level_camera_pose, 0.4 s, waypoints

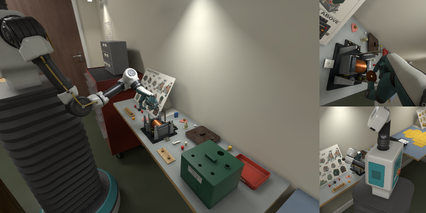R -75 395 748, -2 88 -48, 100 0 -4, 16, tips 17 25 106, 17 68 108, 6 45 65, -10 41 58, -22 41 52. Base. Camera 1333, -1 44 90, 100 3 0
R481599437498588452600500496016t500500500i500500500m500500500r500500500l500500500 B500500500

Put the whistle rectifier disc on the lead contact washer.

R479614432498580440600501497001t500502499i501496499m500499500
